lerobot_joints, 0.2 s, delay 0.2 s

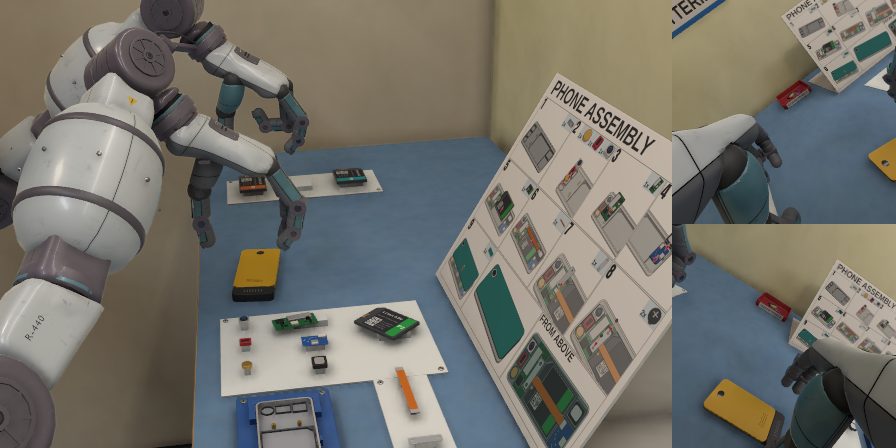R joints 60 7 -56 116 1 -111 61, 601 127 85, 1 1 -100, 100 -9 1, 80, tips 21 8 153, 30 108 155, 6 108 155. L joints 35 30 10 123 34 -94 4, 632 371 117, 3 0 -100, -99 11 -3, 38, tips 22 -18 144, 23 -98 145, 9 -54 93. Torso joints 457. Base. Camera 634 -887 527, 8 91 -40, 99 -10 -4
{"right_j1.pos": 60.4, "right_j2.pos": 7.4, "right_j3.pos": -55.8, "right_j4.pos": 115.9, "right_j5.pos": 0.6, "right_j6.pos": -110.9, "right_j7.pos": 60.7, "right_grip.pos": 67, "right_thumb_x.pos": 21.3, "right_thumb_y.pos": 7.9, "right_thumb_z.pos": 153.3, "right_index_x.pos": 29.6, "right_index_y.pos": 108.3, "right_index_z.pos": 154.5, "right_middle_x.pos": 6.1, "right_middle_y.pos": 108.2, "right_middle_z.pos": 154.5, "left_j1.pos": 35.3, "left_j2.pos": 29.6, "left_j3.pos": 9.5, "left_j4.pos": 123.2, "left_j5.pos": 34.2, "left_j6.pos": -94.3, "left_j7.pos": 4.1, "left_grip.pos": 32, "left_thumb_x.pos": 22.3, "left_thumb_y.pos": -17.5, "left_thumb_z.pos": 143.7, "left_index_x.pos": 22.6, "left_index_y.pos": -98.2, "left_index_z.pos": 144.9, "left_middle_x.pos": 8.6, "left_middle_y.pos": -54.0, "left_middle_z.pos": 92.6, "t1.pos": 456.7, "forward.pos": 0.0, "left.pos": 0.0, "turn_left.pos": 0.0}

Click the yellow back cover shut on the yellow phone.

{"right_j1.pos": 68.9, "right_j2.pos": 13.7, "right_j3.pos": -62.2, "right_j4.pos": 121.9, "right_j5.pos": 11.6, "right_j6.pos": -115.0, "right_j7.pos": 71.2, "right_grip.pos": 76, "right_thumb_x.pos": 21.4, "right_thumb_y.pos": 2.6, "right_thumb_z.pos": 153.3, "right_index_x.pos": 29.6, "right_index_y.pos": 113.6, "right_index_z.pos": 154.5, "right_middle_x.pos": 6.1, "right_middle_y.pos": 113.0, "right_middle_z.pos": 154.5, "left_j1.pos": 35.3, "left_j2.pos": 29.6, "left_j3.pos": 9.5, "left_j4.pos": 123.2, "left_j5.pos": 34.1, "left_j6.pos": -94.3, "left_j7.pos": 4.1, "left_grip.pos": 32, "left_thumb_x.pos": 22.2, "left_thumb_y.pos": -17.4, "left_thumb_z.pos": 143.7, "left_index_x.pos": 22.7, "left_index_y.pos": -98.1, "left_index_z.pos": 145.0, "left_middle_x.pos": 8.6, "left_middle_y.pos": -54.0, "left_middle_z.pos": 92.7, "t1.pos": 456.5, "forward.pos": -0.2, "left.pos": -0.1, "turn_left.pos": 0.0}
